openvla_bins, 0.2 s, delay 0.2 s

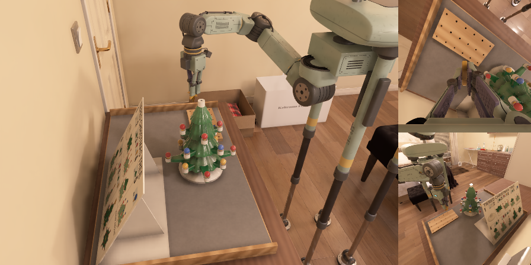R -23 -165 1157, 0 81 59, 67 44 -60, 9. Base. Camera 756, 0 -81 -59

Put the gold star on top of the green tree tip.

132 128 94 128 105 111 13 128 128 128
